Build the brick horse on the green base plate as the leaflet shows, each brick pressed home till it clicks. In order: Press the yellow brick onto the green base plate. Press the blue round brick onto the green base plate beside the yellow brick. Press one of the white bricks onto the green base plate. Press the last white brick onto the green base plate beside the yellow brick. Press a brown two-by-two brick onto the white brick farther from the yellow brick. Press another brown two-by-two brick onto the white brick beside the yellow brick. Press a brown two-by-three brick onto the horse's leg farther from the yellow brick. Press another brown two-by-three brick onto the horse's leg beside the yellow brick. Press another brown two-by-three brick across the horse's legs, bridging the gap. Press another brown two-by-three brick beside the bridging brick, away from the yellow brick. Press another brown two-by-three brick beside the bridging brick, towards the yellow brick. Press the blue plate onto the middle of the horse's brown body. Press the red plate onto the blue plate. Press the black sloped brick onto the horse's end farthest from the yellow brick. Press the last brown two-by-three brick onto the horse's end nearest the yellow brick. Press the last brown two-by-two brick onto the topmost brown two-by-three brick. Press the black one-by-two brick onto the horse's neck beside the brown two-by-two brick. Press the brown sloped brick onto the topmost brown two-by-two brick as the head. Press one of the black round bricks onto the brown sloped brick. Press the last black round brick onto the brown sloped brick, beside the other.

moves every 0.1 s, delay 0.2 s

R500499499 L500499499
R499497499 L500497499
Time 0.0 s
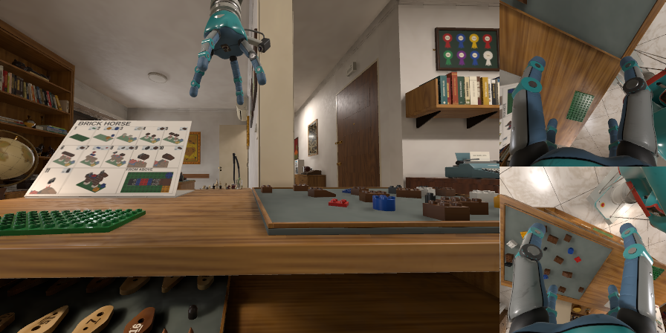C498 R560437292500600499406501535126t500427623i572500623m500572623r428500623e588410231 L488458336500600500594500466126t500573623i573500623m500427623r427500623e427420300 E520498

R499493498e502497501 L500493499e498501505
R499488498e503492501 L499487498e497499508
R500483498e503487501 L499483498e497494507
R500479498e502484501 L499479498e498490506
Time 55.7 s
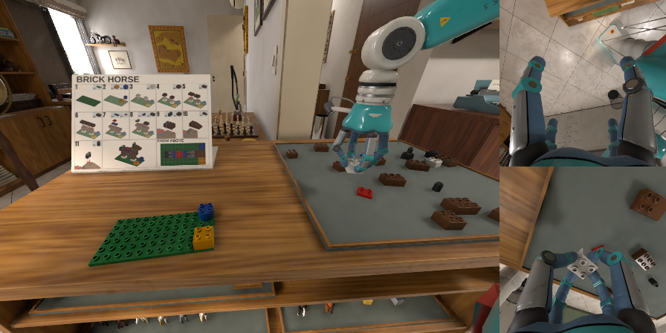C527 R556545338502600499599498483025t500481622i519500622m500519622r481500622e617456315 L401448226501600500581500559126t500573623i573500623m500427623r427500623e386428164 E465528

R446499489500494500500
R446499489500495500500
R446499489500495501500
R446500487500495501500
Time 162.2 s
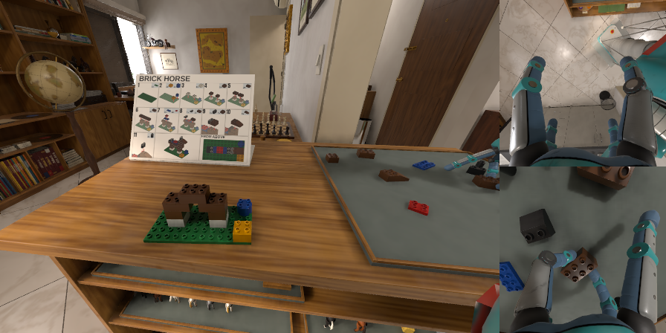C527 R658561346500600500454500411028t500479623i592500612m500520624r404500609e626457305 L401448226501600500581500559126t500573623i573500623m500427623r427500623e386428164 E465528

R500497500i494500504m500462468r505500504
R500495500i494500504m500461468r505500504
R500488499t500528481i497500502r505500504
R500479499r506500504
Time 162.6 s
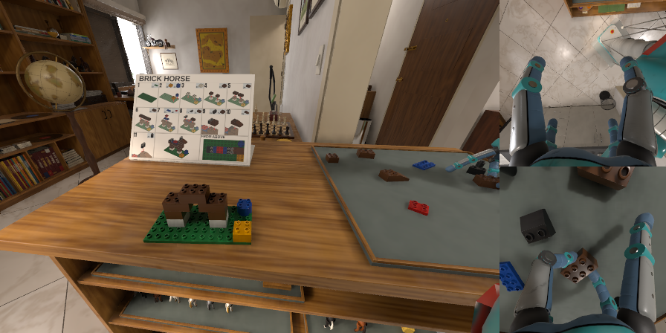C527 R658560346500600500454500411025t500481622i585500617m500519622r410500613e626456305 L401448226501600500581500559126t500573623i573500623m500427623r427500623e386428164 E465528

R493471500i501500499r506500504
R480467501500499500500r506500504
R465470502500497500500r506500503
R453480502500497500500
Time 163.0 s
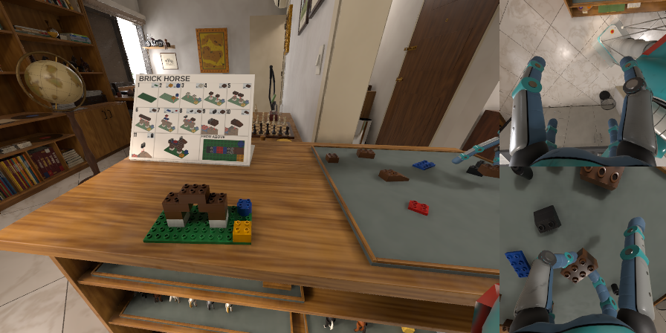C527 R654549347500600500455500411025t500481622i581500620m500519622r416500618e628449297 L401448226501600500581500559126t500573623i573500623m500427623r427500623e386428164 E465528

R446489501500497500500
R444494500500497501500r504500502
R444495498500497501500
R443496496500497500500
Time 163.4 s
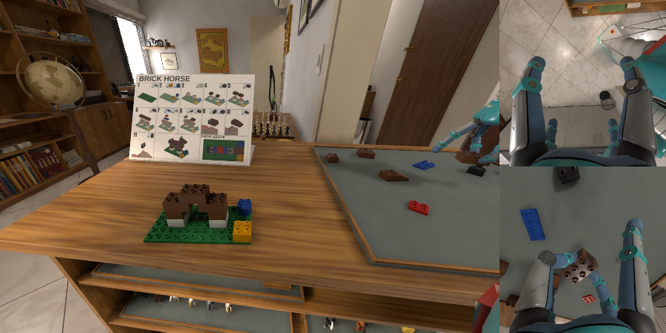C527 R632544347500600500459500409025t500481622i580500620m500519622r421500620e628443292 L401448226501600500581500559126t500573623i573500623m500427623r427500623e386428164 E465528

R444496495500497500500
R444495494500496501500
R444494493499496501500
R444493492499496500500
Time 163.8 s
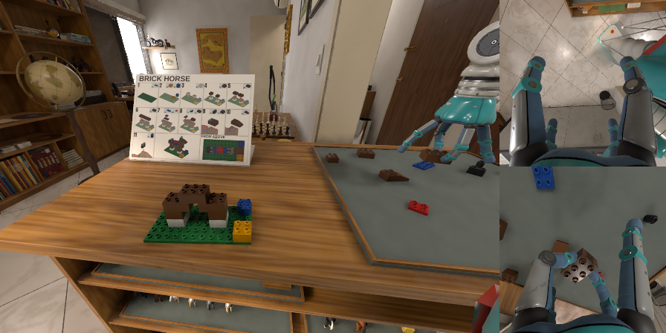C527 R607542345500600501464501407025t500481622i580500620m500519622r424500622e627442293 L401448226501600500581500559126t500573623i573500623m500427623r427500623e386428164 E465528

R444492491500496500500
R444492491500496501500
R445492490500496501500
R445492489500496500500
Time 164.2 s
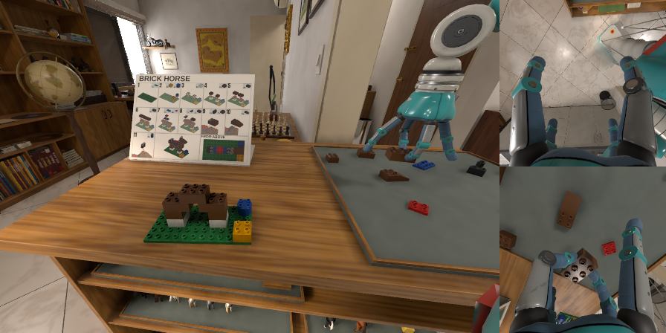C527 R583539342500600500470500405025t500481622i580500620m500519622r424500622e625445299 L401448226501600500581500559126t500573623i573500623m500427623r427500623e386428164 E465528

R445491488500496500500
R445491488500496501500
R446491488499496501500e476521534
R446491488499495500500
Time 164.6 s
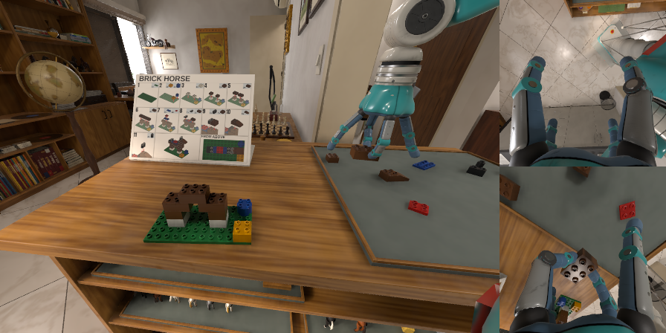C527 R559536337500600500476500403025t500481622i580500620m500519622r424500622e620454311 L401448226501600500581500559126t500573623i573500623m500427623r427500623e386428164 E465528

R445491487500495500500
R445492486500496501500
R446492487500496501500
R446492487500496500500
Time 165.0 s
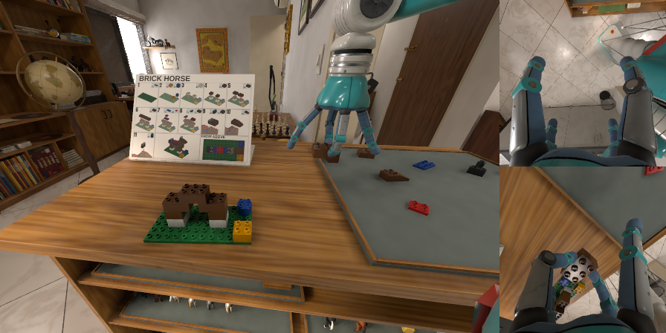C527 R535533331500600500483500402025t500481622i580500620m500519622r424500622e606463326 L401448226501600500581500559126t500573623i573500623m500427623r427500623e386428164 E465528

R445493487500496500500e444512525
R445494487500496500500
R445494487500496500500
R445494487500497501500
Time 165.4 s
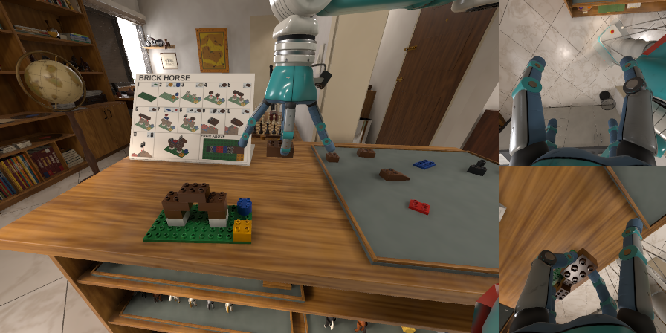C527 R511529326501600500489500401025t500481622i580500620m500519622r424500622e582467337 L401447226501600500581500559126t500573623i573500623m500427623r427500623e386428165 E465528

R446497487500497501500
R445498488500497501500
R446501489500497501500
R449505490500497500500
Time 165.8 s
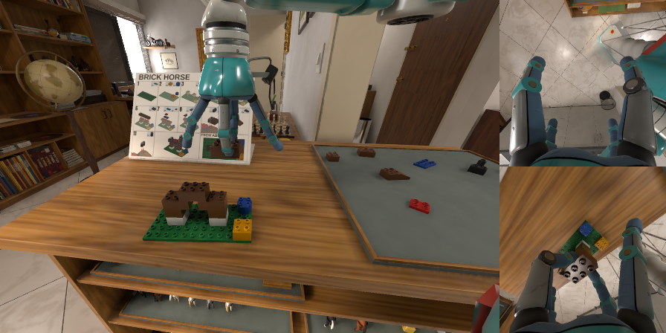C527 R490528321500600500493500400025t500481622i580500620m500519622r424500622e563470339 L401447226501600500581500559126t500573623i573500623m500427623r427500623e386428165 E465528

R457510491500498500500
R468516494500498501500
R480518497
R491516498
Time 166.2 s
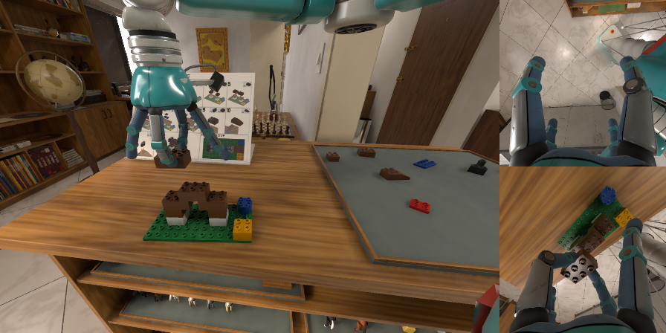C527 R468533317500600500497500400025t500481622i580500620m500519622r424500622e539475336 L401447226501600500581500559126t500573623i573500623m500427623r427500623e386428165 E465528

R498511499
R501506499
R501502499
hold
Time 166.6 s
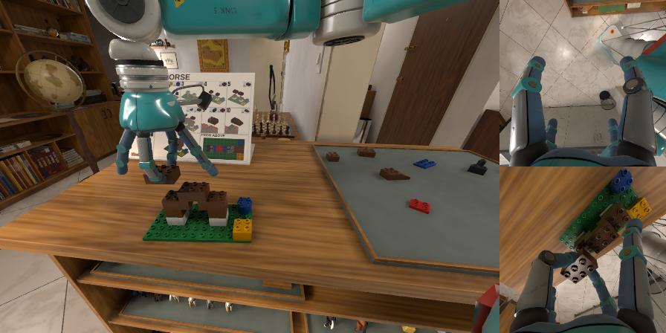C527 R466538317500600500498500400025t500481622i580500620m500519622r424500622e536478335 L401447226501600500581500559126t500573623i573500623m500427623r427500623e386428165 E465528

hold
R500499500
hold
hold
